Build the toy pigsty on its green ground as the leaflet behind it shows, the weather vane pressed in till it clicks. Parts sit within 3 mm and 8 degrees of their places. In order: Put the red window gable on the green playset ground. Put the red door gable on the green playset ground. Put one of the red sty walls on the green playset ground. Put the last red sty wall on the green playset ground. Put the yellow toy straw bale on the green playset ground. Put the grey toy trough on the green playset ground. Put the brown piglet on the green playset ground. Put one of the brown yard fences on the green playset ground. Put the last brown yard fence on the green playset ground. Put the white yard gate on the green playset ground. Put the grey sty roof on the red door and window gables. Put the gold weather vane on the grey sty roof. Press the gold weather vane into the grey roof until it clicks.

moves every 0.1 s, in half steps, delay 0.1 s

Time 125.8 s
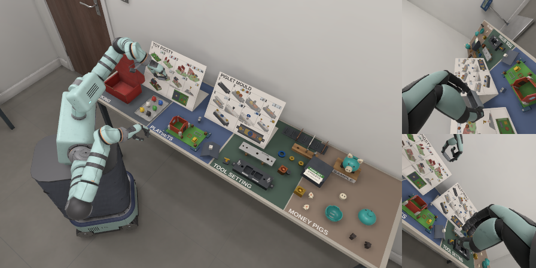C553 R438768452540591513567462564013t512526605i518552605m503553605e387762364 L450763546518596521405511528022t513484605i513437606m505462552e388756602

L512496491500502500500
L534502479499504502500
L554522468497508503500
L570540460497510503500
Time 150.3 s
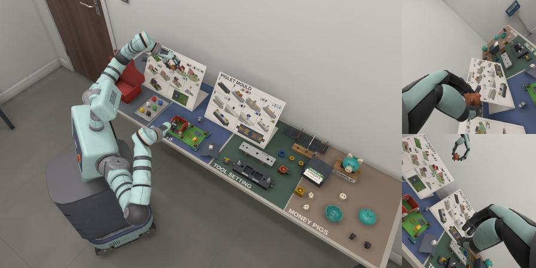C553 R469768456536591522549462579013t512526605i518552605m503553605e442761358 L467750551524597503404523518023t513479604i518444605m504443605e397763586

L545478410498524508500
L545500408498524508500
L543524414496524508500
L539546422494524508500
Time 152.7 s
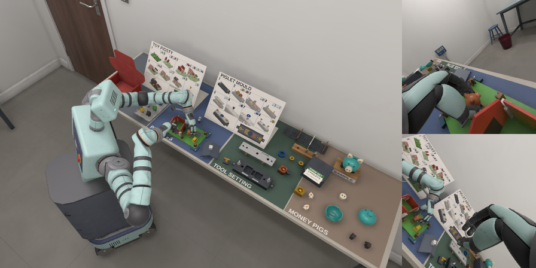C553 R469768456536591522549461578013t512526605i518552605m503553605e442761358 L487840515489597478443512581023t513479604i518444605m504443605e414824564

hold
hold
L498496498508500502500
L498498496516500504500
L498500496520500504500
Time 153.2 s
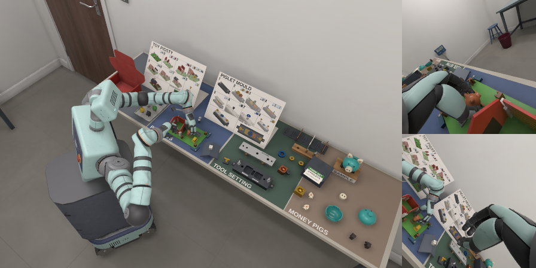C553 R469768456536591522549462578013t512526605i518552605m503553605e442762358 L487840515488598482443508582023t513479604i518444605m504443605e416822564

L500500494518500504500t501478493i500514496
L498500498512500504500
L498502500
hold
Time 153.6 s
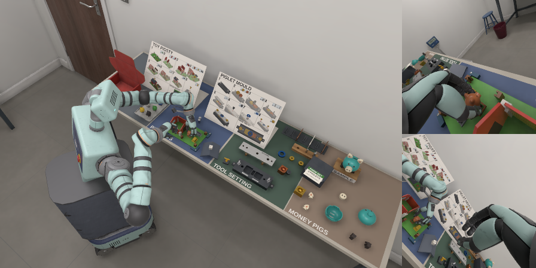C553 R469768456536591522549461578013t512526605i518552605m503553605e442762358 L487841514484598492443497582023t512479604i519444605m504443605e418819563

L496500500
hold
L498498498498500498500
L498498500494500498500
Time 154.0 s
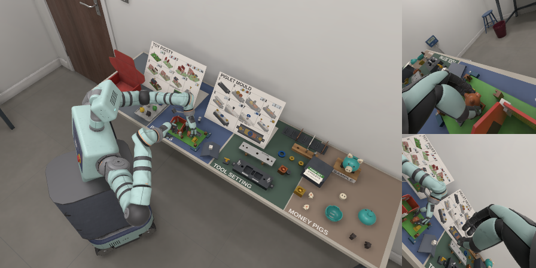C553 R469768456536591522549461578013t512526605i518552605m503553605e442762358 L487842514485598492443497582023t512479604i519444605m504443605e418820563

L498498504488500498500
L498500508484500498500
L496500508484500496500t503478493m500509497
L496498506490500498500
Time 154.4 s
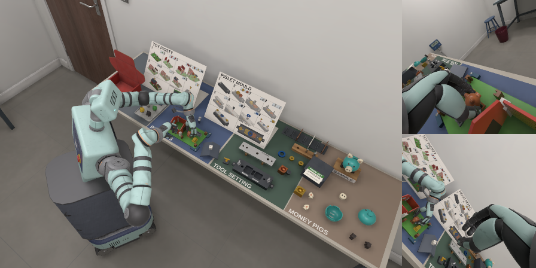C553 R469768456536591522549462578013t512526605i518552605m503553605e442762358 L487842514486598483443506582023t512479604i519444605m504443605e415823563

hold
hold
hold
hold
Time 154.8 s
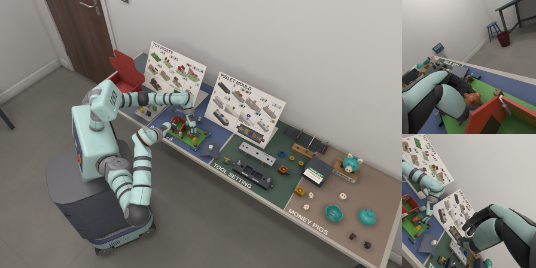C553 R469768456536591522549461578013t512526605i518552605m503553605e442762358 L487842515487597480443509582023t513479604i519444605m503443605e415823564

hold
hold
L496498500t501489497i499507498m500504498
Lt500501500i500501500m500501500
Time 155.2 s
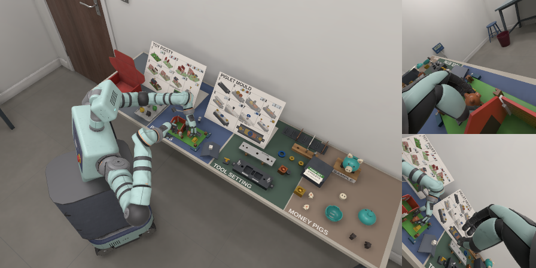C553 R469768456536591522549462578013t512526605i518552605m503553605e442762358 L487842515487597481443509582023t513479604i519444605m503443605e415823564

L498498500i500499500m500499500
Lt500501500i500498500m500498500
Lt500501500i500498500m500497500
Lt500502500i500497500m500497500
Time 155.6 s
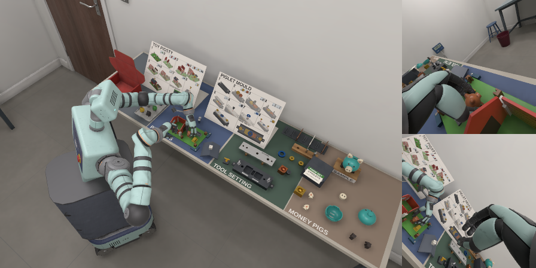C553 R469768456536591522549461578013t512526605i518552605m503553605e442762358 L487842514487597481443508582027t512482605i519442606m503441605e415824563

Lt500507500i500492500m500492500
Li499492500
hold
Lt500502500
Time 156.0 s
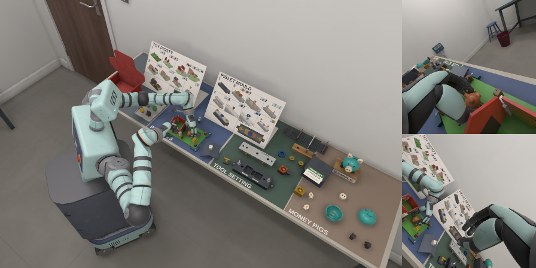C553 R469768456536591522549462578013t512526605i518552605m503553605e442762358 L487842514487597481443508582040t512487605i518434606m503434605e415824563

hold
L496486500
L496468500
L498452502
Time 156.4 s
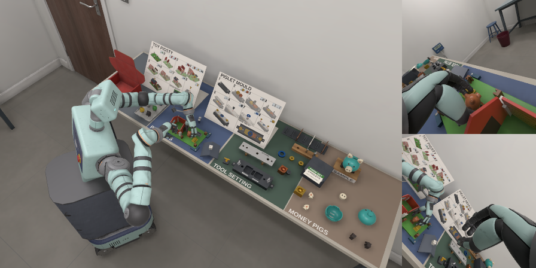C553 R469768456536591522549462578013t512526605i518552605m503553605e442762358 L487841514487597481443508582043t512489605i518433606m503433605e416822564

L498438502
L498430500
L498426500
L496436500
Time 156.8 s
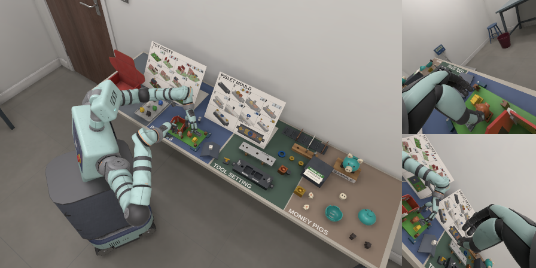C553 R469768456536591522549461578013t512526605i518552605m503553605e442761358 L487827514487597481443508582043t512489605i518433606m503433605e418813566

L496454502
L498474502
hold
hold
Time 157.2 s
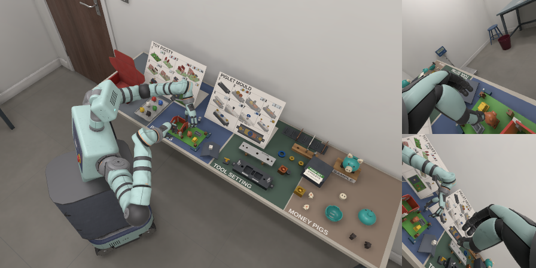C553 R469768456536591522549461578013t512526605i518552605m503553605e442762358 L487819515487597481443508582043t512489605i518433606m503433605e419809566

L496496500
L496496500 B501499500
B504495499
B508490498
B511486498
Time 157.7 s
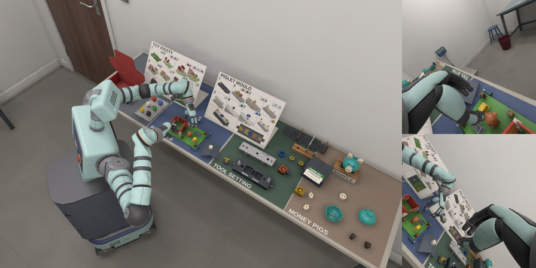C553 R470768456536591522549461578013t512526605i518552605m503553605e445762357 L488819514487597480443509582043t512489605i518433606m503433605e422809565

B514482497
B518477496
B522473496
B525470495
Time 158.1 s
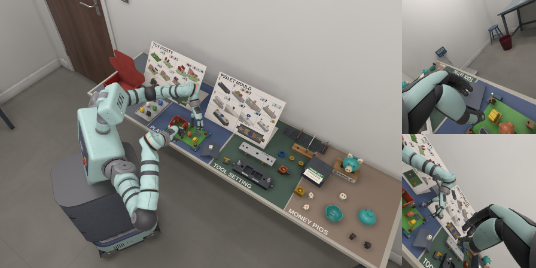C553 R480768449536591522549462578013t512526605i518552605m503553605e455762350 L499819507487597481444509582043t512489605i518433606m503433605e434809558

B527466495
B530462494
B533459493
B535456493
